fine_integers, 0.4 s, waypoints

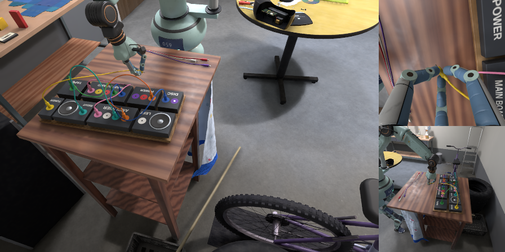R 483 25 926, -19 19 -96, 72 -64 -26, 9, tips 0 -13 145, 11 5 146, -11 5 146. Base. Camera 1146 456 1478, -60 -21 -77, -27 96 -5
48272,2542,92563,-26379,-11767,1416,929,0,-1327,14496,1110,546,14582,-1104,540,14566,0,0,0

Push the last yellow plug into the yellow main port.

49926,1339,98363,-25141,-16023,-776,0,0,-1246,14414,-2,334,14063,-112,329,14067,-5,-1,-2
